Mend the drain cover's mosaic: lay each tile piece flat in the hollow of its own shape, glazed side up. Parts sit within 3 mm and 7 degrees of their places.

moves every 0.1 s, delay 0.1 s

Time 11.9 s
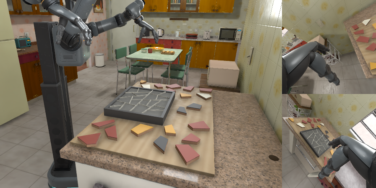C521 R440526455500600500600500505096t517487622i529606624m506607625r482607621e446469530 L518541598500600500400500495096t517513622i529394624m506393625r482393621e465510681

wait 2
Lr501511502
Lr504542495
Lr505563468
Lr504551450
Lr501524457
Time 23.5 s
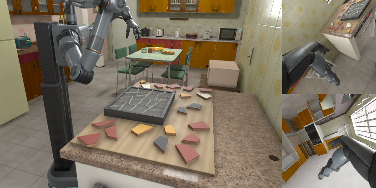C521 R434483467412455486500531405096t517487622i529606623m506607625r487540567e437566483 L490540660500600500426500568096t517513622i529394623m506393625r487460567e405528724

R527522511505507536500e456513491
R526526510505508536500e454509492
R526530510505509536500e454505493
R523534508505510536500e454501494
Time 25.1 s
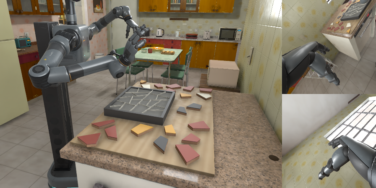C521 R512524502577449539505443418096t517487622i529606623m506607625r487540567e392569476 L490540660500600500426500568096t517513622i529394623m506393625r487460567e405528724

R529520543489478520500e510499498
R523522542489479520500e510499498
R516523542488479519500e510497498
R509522540488479518500e509497498
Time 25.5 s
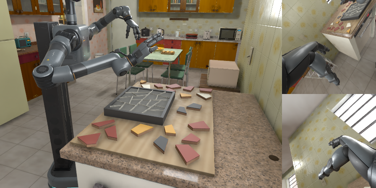C521 R524535522570481569547439436096t517487622i529606623m506607625r487540567e396569475 L490540660500600500426500568096t517513622i529394623m506393625r487460567e405528724

R503521538488479517500e509498499
R497518534487480514500
R492516529486482512500e507495498
R488514525484483511500e505491495
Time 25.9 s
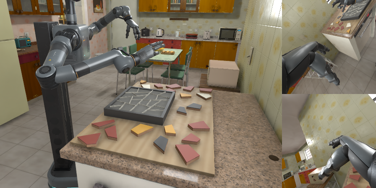C521 R524546538547510588575444466096t517487622i529606623m506607625r487540567e400569476 L490540660500600500426500568096t517513622i529394623m506393625r487460567e405528724

R484512521482484509500e505493497
R482510515481485506500
R480509509480487504500e502496498
R479508503479488503500e500495497
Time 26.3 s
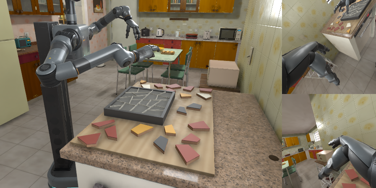C521 R516553547523539589586449500096t517487622i529606623m506607625r487540567e402566474 L490540660500600500426500568096t517513622i529394623m506393625r487460567e405528724

R479508498478489502500e498495497
R480507494478491500500e499495498
R481507490478492500500e498495498
R481506487478493500500e498495498
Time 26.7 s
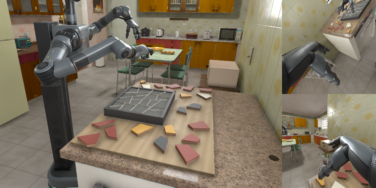C521 R506558545510567574585455528096t517487622i529606623m506607625r487540567e401564473 L490540660500600500426500568096t517513622i529394623m506393625r487460567e405528724

R482505485479493500500e497495498
R483504483480494500500e497495498
R484503481481496500500e496495498
R485502480481496500500e497495498
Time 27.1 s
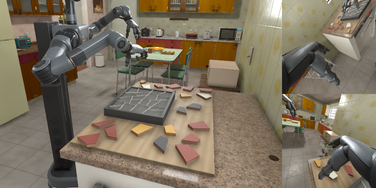C521 R497561536505588547581469549096t517487622i529606623m506607625r487540567e399562472 L490540660500600500426500568096t517513622i529394623m506393625r487460567e405528724

R486501481482496500500e498495498
R488500482484498501500e498495498
R488500482485498501500e498496498
R489499483487498501500e499497499
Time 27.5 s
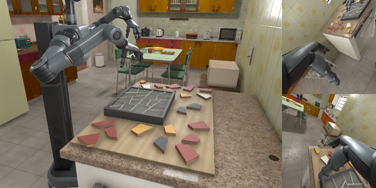C521 R492562528503596526580482558096t517487622i529606623m506607625r487540567e398560472 L490540660500600500426500568096t517513622i529394623m506393625r487460567e405528724

R490499485488499501500e499496499
R491498486489499501500e497495498
R492498487491499501500e499496499
R493498489493500501500e500498500
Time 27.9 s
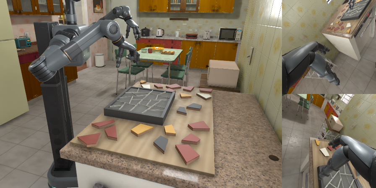C521 R488561521501600509579493561096t517487622i529606623m506607625r487540567e397559471 L490540660500600500426500568096t517513622i529394623m506393625r487460567e405528724

R495499492494500501500
R496499494495500501500
R497499495
R498499497498500500500
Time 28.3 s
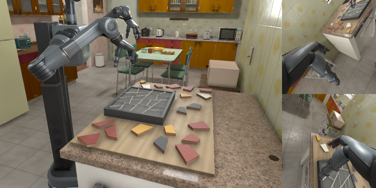C521 R485561517500600501579499561096t517487622i529606623m506607625r487540567e397558471 L490540660500600500426500568096t517513622i529394623m506393625r487460567e405528724

hold
hold
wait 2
R500501500 L500501500
Re499499501 Le499498500
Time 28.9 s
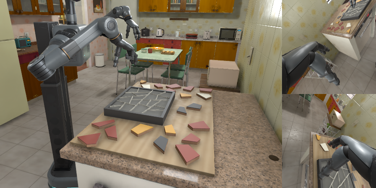C521 R485561516500600500579500562096t517487622i529606623m506607625r487540567e396558471 L490540660500600500426500568096t517513622i529394623m506393625r487460567e405528724

Re497496502 Le499496501
Re496494502 Le499496501
Re495492502 Le498496501
Re494491502 L499501500e497495501
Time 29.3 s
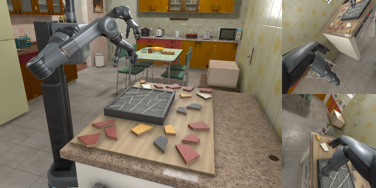C521 R485561516500600500579500561096t517487622i529606623m506607625r487540567e395556472 L490541660500600500426500568096t517513622i529394623m506393625r487460567e405527724

Re493490503 Le497493501
R500501500e492488503 Le497492501
Re492487503 Le496492500
Re492487503 L499500500e496491500
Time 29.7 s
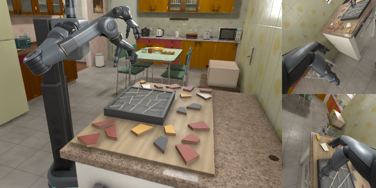C521 R485561516500600500579500561096t517487622i529606623m506607625r487540567e392552473 L490541660500600500426500568096t517513622i529394623m506393625r487460567e403524724

Re492487504 Le496490500
Re492485504 Le496488500
Re492484503 Le495487500
Re493485503 Le496488500
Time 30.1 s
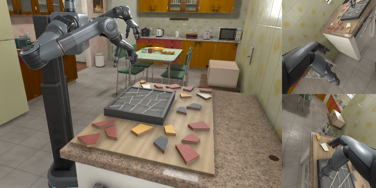C521 R485561516500600500579500561096t517487622i529606623m506607625r487540567e388544475 L490541660500600500426500567096t517513622i529394623m506393625r487460567e401518724

Re494485503 Le496488500
Re494484503 L500499500e496487500
Re494484503 L500499500500501500500e496486500
Re494484503 Le496485500
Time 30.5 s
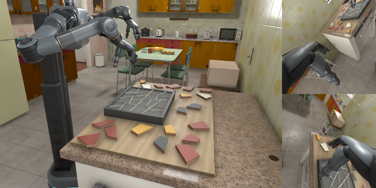C521 R485561516500600500579500561096t517487622i529606623m506607625r487540567e386539475 L490541660500600500426500568096t517513622i529394623m506393625r487460567e400514724

R499500500e495484503 Le496485500
Re495484503 L499500499e496486500
Re496484503 Le496485500
Re496485503 L500499500e496486500
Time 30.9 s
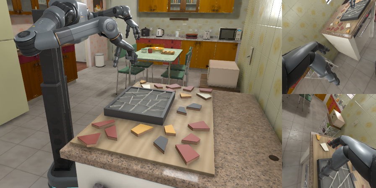C521 R485561516500600500579500561096t517487622i529606623m506607625r487540567e384532477 L490541660500600500427500568096t517513622i529394623m506393625r487460567e398508724

Re497489502 Le497489500
Re499492501 Le498492500
R500499500
Re500496500 Le499497500
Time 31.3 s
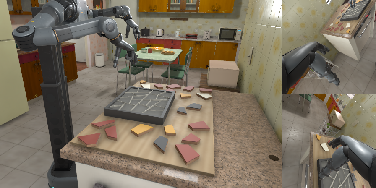C521 R485561516500600500579500561096t517487622i529606623m506607625r487540567e382527478 L490541660500600500427500568096t517513622i529394623m506393625r487460567e397502724

hold
hold
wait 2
B500500498
B500500492
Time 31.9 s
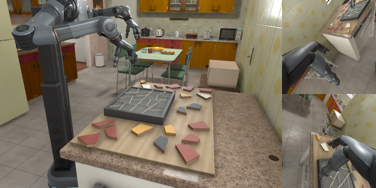C521 R485561516500600500579500561096t517487622i529606623m506607625r487540567e382526478 L490541660500600500427500568096t517513622i529394623m506393625r487460567e397502724

B499500482
B499500471
R499500498 L499499498 B498500462
L500499498 B498500454
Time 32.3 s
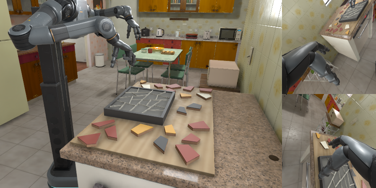C521 R481561512500600500582500558096t517487622i529606623m506607625r487540567e377526478 L493541655500600500430500571096t517513622i529394623m506393625r487460567e403502723

B498500447
B498500441
B497500435
R499500500 L500500499 B496500429
